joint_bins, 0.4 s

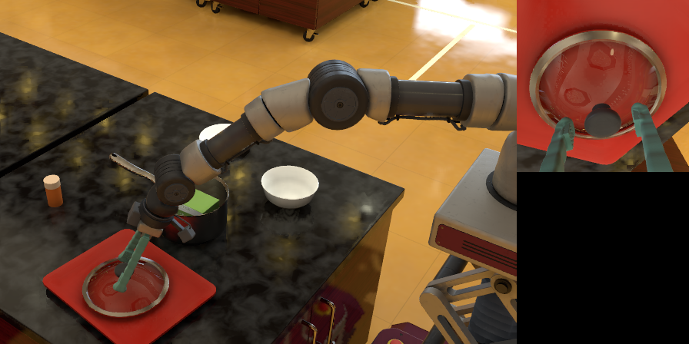R joints -35 80 8 47 -16 27 9, 682 490 59, 35 26 -90, -61 80 -1, 70. Torso joints 224. Camera -87 1182 1023, 44 -69 -57, -83 -56 3

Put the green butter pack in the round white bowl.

133 102 123 140 140 164 153 230 128
